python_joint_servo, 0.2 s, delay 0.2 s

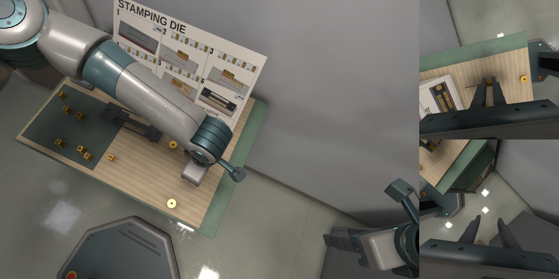R joints 99 74 -90 110 95 -97 -2, 511 -475 205, 0 1 -100, 61 -79 0, 50. L joints 96 -1 -108 92 95 -71 0, 524 -124 67, 0 0 -100, -100 3 0, 15. Torso joints 732. Base. Camera 381 -155 717, 35 7 -94, 46 -88 10
right.servo_j([1.732, 1.296, -1.572, 1.915, 1.665, -1.692, -0.037])
right.gripper.move(0.050)
left.servo_j([1.675, -0.018, -1.887, 1.613, 1.666, -1.244, -0.002])
left.gripper.move(0.015)
torso.move(0.732)
base.move(0.000, 0.000, 0.000)

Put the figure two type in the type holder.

right.servo_j([1.734, 1.295, -1.571, 1.916, 1.666, -1.694, -0.035])
left.servo_j([1.756, 0.168, -1.890, 1.746, 1.723, -1.250, 0.157])
left.gripper.move(0.000)
torso.move(0.731)
